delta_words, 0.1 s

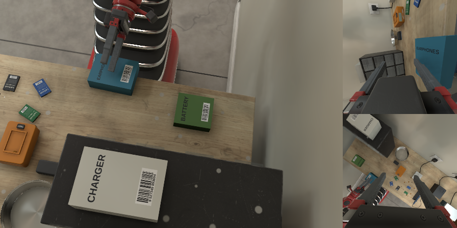R -352 370 263, 13 95 -27, -93 3 -37, 80. L -129 762 466, -25 31 -92, 7 95 30, 80. Camera 872, 5 92 39, 100 -5 0

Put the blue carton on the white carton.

R right 0 tipaway 0 L right 11 up 3 away 57 tipnear 12 ccw 1 tipleft 3
